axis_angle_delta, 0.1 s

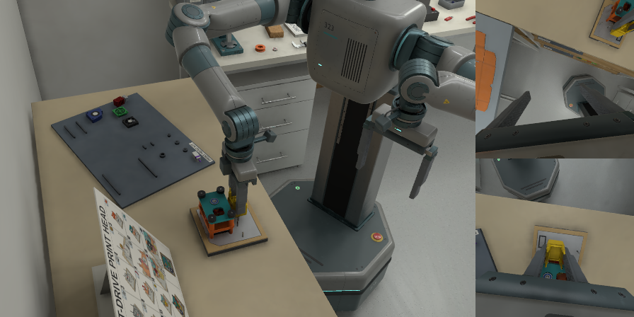R 621 45 70, -1 1 -100, 47 88 0, 41. L 454 347 251, 0 0 -100, 0 -100 0, 128. Base. Camera 1342 647 1043, -58 -49 -66, -67 74 4

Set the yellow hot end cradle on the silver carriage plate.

right position: 0.0 0.0 -0.7; gripper: 3.4
left position: 0.0 0.0 0.0; rotation: 0.67 -0.74 0.02 0.1
base: 0.0 0.0 0.0
